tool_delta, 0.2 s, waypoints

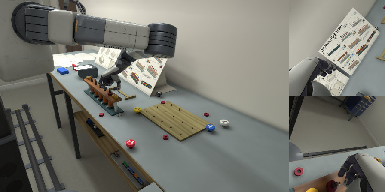R -171 405 945, -1 100 1, -97 -1 24, 19, tips 17 23 106, 17 71 107, 6 43 75, -10 39 65, -21 39 59. L -434 77 1362, 0 100 0, -99 0 -13, 96, tips 15 12 123, 21 -106 124, 4 -106 125, -13 -107 122, -28 -104 102. Base. Camera 509, 0 42 91, 100 1 0

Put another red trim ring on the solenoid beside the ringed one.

R519468482500500500501t500500500i500500500m500500500r500500501l500500499 L501500499500500499500 B500500500
